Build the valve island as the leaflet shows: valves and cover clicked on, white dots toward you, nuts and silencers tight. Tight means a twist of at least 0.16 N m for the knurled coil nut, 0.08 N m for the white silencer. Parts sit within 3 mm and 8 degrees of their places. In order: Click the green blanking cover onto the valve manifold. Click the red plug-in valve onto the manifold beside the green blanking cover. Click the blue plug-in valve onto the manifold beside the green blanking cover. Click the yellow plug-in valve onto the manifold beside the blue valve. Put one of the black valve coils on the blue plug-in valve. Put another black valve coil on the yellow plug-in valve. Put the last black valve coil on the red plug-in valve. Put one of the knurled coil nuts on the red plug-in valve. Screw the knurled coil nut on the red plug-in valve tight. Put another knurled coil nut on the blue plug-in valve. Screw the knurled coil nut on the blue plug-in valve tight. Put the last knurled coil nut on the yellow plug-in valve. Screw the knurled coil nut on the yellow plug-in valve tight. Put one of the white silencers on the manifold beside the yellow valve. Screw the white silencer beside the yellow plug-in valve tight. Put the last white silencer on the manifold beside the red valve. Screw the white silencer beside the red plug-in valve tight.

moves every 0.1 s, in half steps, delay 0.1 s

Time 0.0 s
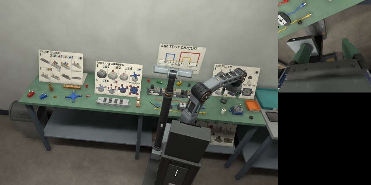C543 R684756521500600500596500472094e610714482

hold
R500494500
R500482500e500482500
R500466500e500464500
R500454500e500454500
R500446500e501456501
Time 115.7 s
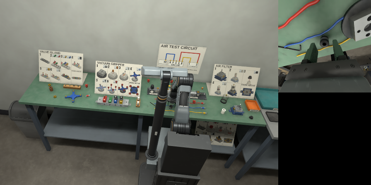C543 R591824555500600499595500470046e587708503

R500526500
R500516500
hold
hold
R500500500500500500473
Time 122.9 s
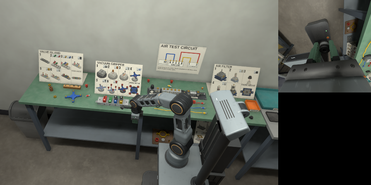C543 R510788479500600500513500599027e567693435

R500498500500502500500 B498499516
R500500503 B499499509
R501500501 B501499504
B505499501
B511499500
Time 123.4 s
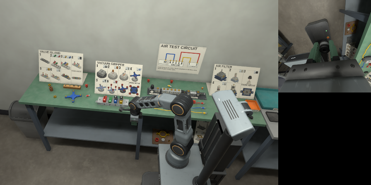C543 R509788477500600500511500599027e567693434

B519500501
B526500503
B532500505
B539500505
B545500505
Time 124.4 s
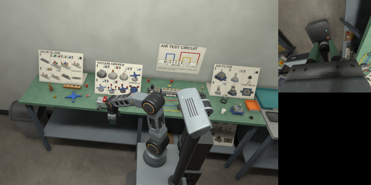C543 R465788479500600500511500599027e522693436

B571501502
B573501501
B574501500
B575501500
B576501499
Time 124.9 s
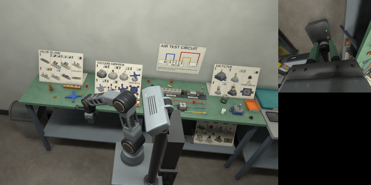C543 R426788480500600500511500599027e484693437

B576501499
B574500498
B573500498
B570500498
B568500500
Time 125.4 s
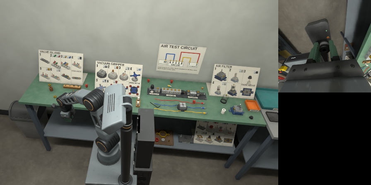C543 R387788481500600500511500599027e446693438

B564500499
B560500500
B554500500
B549500500
B544500500
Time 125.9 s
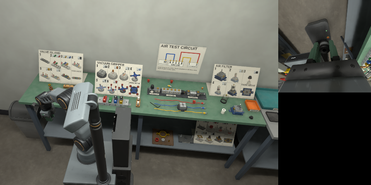C543 R357788483500600500511500599027e415693439

B538500500
B532500500
B525500500
B518500500
B511500500
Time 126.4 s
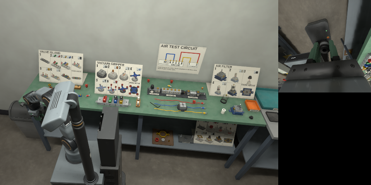C543 R341788483500600500511500599027e400693440

B505500499
B502500496
B503500490
B506500482
B509500475
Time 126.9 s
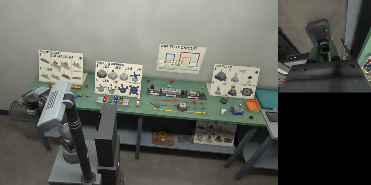C543 R341788485500600500514500599027e397693441

B511500468
B513500462
B515500456
R500500503 B517500451
B520499445
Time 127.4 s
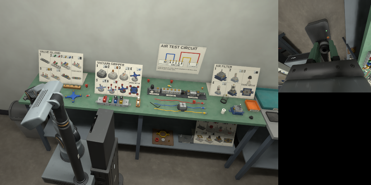C543 R342788498500600500527500596027e392693446

B522499439
B523499434
B525499430
B527498425
B528498421
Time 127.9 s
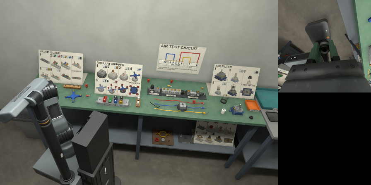C543 R349788518500600500550500587027e385693456

B529498418
R503498500 B530498417
B531498414
B531497412
B531497410
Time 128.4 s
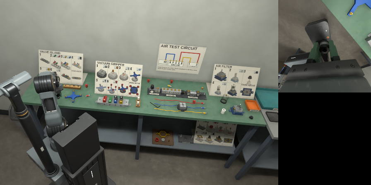C543 R364788541500600500573500568027e379693470

B532497410
B532497413
B532497413
B531497414
B530497416
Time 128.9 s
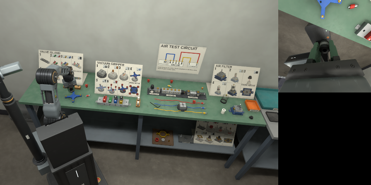C543 R386788558500600500591500541027e379693486

B530497418
B529497422
B528497426
B526498430
B524498434
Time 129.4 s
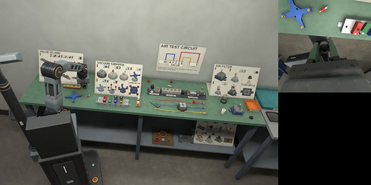C543 R410788567500600500599500514027e382693501

B523498437
B521498440
B519498447
B517498453
B515498459
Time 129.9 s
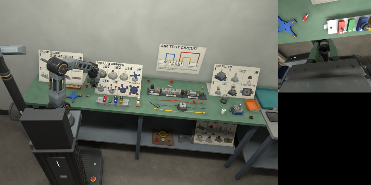C543 R429788569500600500600500493027e387693510

R499500501 B513499465
B510499472
B508499477
B505499483
R499500501 B503499490
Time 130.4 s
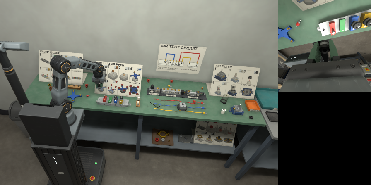C543 R437788570500600500599500483027e390693514

hold
hold
hold
B501500500
B507500500
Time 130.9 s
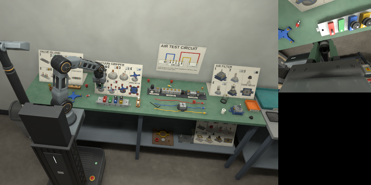C543 R437788570500600500598500483027e391693515

B515500501
B519500502
B513500505
hold
hold
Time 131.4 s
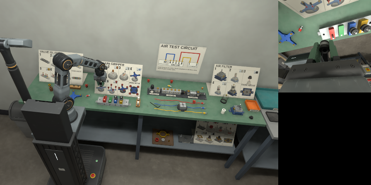C543 R438788576500600500599500483027e391693521

hold
hold
R510500487500498500500 B500500500
R522504473500496500500
R532518464500494500500
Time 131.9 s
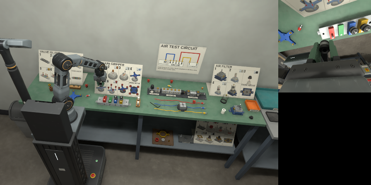C543 R439788574500600500599500485027e391693520

R536534460499494501500
R529542469497494500500
R516540482499496499500
R504530493499496499500
R501518499
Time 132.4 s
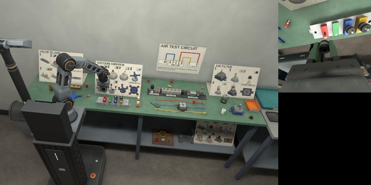C543 R445797567500600499599500489027e396695522

R500508500
R500502500
hold
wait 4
R500508500
R500516500
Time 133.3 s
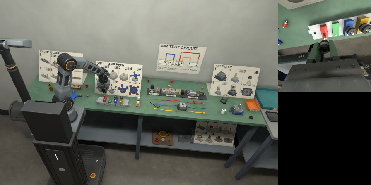C543 R445798567500600499599500490027e397695523

R499522499
R499520499
R500520500
R501518499
R500518500
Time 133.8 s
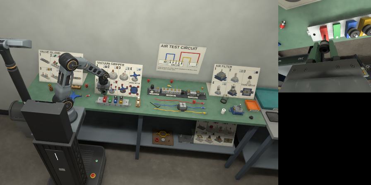C543 R445804567500600499599500490027e400696526

R500518500
R500520500
R500522500
R500526500
R500528500
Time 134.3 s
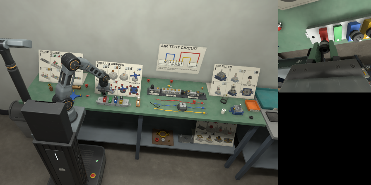C543 R445809567500600499599500490027e403698528

R500526500
R500522500
R500514500
R500508500
R500504500
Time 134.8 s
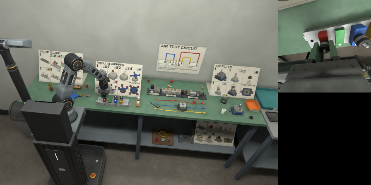C543 R445815567500600499599500490027e405699531

hold
hold
R500500500
hold
hold
hold
R500500500500500500515
R500500500500500500509
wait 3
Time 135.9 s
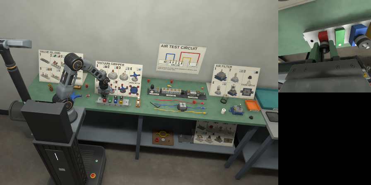C543 R445815567500600499599500490034e405699531

hold
R500492500
R499472501
R489452505501500501507
R462438515
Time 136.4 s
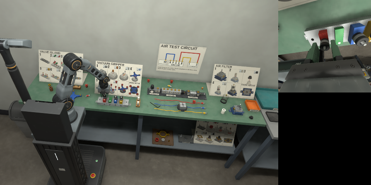C543 R444809567500600500599500490036e402698528

R432442527500500500500
R409462535
R399484539
R395496541
R392500541
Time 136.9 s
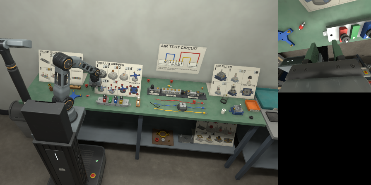C543 R422801576500600499599499490043e389694523

R392500541
R393502542
R393502542
R393502542
R392500541501502501500
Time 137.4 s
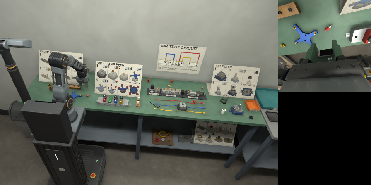C543 R397801585501600499599499490043e384693524

R392502541
R393502542
R393502542
R393500542
R392500541
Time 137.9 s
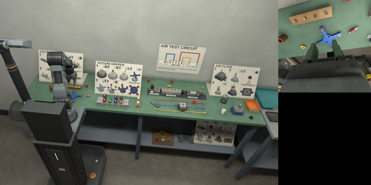C543 R367801597501600500599499489043e376696533

R393502542
R393502542
R393502542
R392502541
R392502541
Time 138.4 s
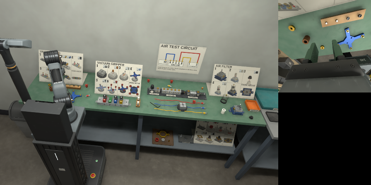C543 R339801608501600500599499489043e365702544

R393508542
R398518541
R405536537
R420564533
R442582523500502500500
